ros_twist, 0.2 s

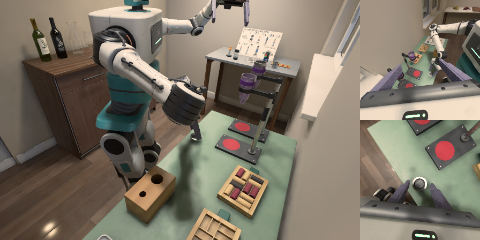R 342 -95 832, 29 12 -95, 39 -92 0, 71. L 435 109 1284, 4 -83 -56, -100 -8 4, 128. Base. Camera 329 -816 1390, -7 82 -57, 99 12 5

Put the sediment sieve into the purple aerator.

right_twist: {linear: {x: 0.000, y: 0.001, z: -0.024}, angular: {x: 0.00, y: 0.00, z: 0.00}}
right_gripper: {position: 0.071}
left_twist: {linear: {x: 0.000, y: 0.000, z: 0.000}, angular: {x: 0.00, y: 0.00, z: 0.00}}
left_gripper: {position: 0.128}
cmd_vel: {linear: {x: 0.000, y: 0.000}, angular: {z: 0.00}}
